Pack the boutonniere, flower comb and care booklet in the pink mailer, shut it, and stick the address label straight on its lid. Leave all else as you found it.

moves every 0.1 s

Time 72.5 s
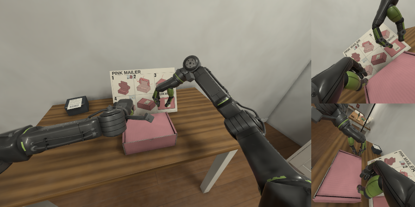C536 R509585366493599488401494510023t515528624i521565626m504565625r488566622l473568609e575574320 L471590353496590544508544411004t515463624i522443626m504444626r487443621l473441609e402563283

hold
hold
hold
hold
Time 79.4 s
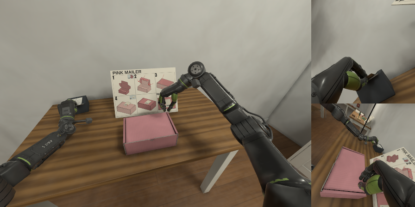C536 R515590363493599488401495510004t515537624i521556625m504557625r488557622l473559609e583577316 L374607392464547580519588457000t515460624i520449625m505449625r488450622l472451609e397587270

L501474497i500507497r500503499
L501468497i500508497e490486497
L500465499
L500470499
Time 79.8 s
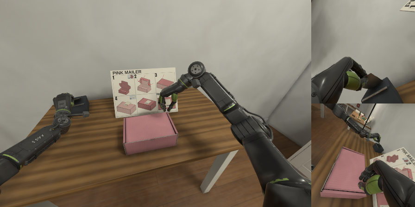C536 R515590363493599488401495510004t515537624i521556625m504557625r488557622l473559609e583578317 L374595392464547581519588457000t515460623i521449625m505449625r487453621l472451609e392582268

L501478499
L500488499
L500495499
hold
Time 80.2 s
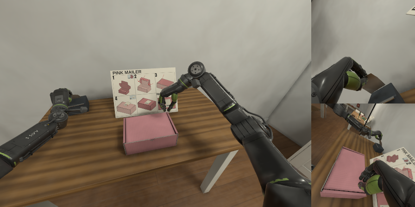C536 R515590363493599488401495510004t515537624i521556625m504557625r488557622l473559609e583578317 L374590392464547581519588457000t515460623i521449625m505449625r487453621l472451609e391579267

hold
L509497495
L519495491501501501500t502489496
L532493485502502501500
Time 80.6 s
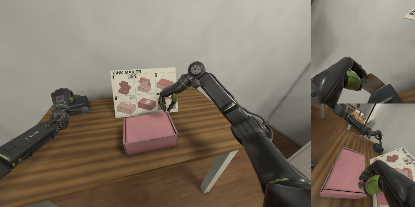C536 R515590363493599488401495510004t515537624i521556625m504557625r488557622l473559609e583578317 L378589391464546581518589458000t515460623i521449625m505449625r487453621l472451609e390580266

L542492481503502501500e494502491
L548491479503503501500e496502494
L549490479504503502500e498503496
L550493479503502502500
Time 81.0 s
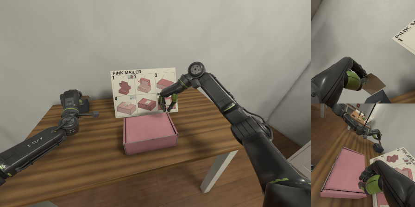C536 R515590363493599488401495510004t515537624i521556625m504557625r488557622l473559609e583578317 L398585383467542585515591461000t516460624i521449625m505449625r487453621l472451609e388581262

L550495480503502501500
L550497480503503501500
L550499479503503501500e509509506
R500499499 L549500479503502501500e511509508
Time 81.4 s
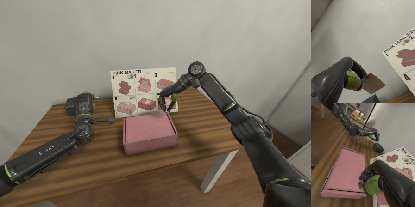C536 R515590363493599488401495510004t515537624i521556625m504557625r488557622l473559609e583578317 L419584375469537587512593465000t516460624i521449625m505449625r487453621l472451609e390585263

L549500479503502501500e514510510
L550501479502502501500e517512511
L550500480502502501500e519513512
L549500480503502501500e521513513
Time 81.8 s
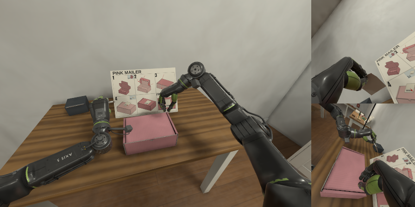C536 R515591363493599488401495510004t515537624i521556625m504557625r488557622l473559609e582578317 L441584366471534590510594468000t516460624i521449625m505449625r487453621l472451609e397590268

L549501479503502501500e524513513
L549500479503502501500e526513513
L549500479502502501500e529512514
L550501479502502501500t503489496m500504498e531513513
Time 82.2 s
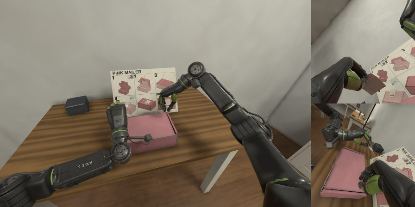C536 R515591363493599488401495510004t515537624i521556625m504557625r488557622l473559609e582578317 L463585358473530592507595471000t516460624i521449625m505449625r487453621l472451609e408596274

L549500479503502501500e533512512
L549500479503503501500e535511511
L548501479502503501500e536510510
L548501480502502501500e538508509
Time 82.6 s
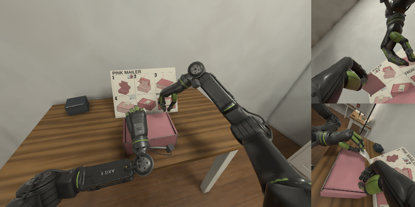C536 R515590363493599488401494510004t515537624i521556625m504557625r488557622l473559609e582577317 L485585350476526594504597474000t516460624i521449625m505449625r487453621l472451609e423600279

L545500481503502501500
L535500484
L523500489501501501500
L511499494
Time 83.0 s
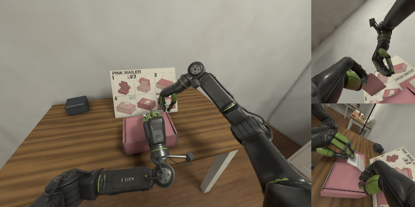C536 R515590363493599488401494510004t515537624i521556625m504557625r488557622l473559609e582578317 L501585344478523595502597477000t516460624i521449625m505449625r487453621l472451609e436603281

hold
L499499499
hold
hold
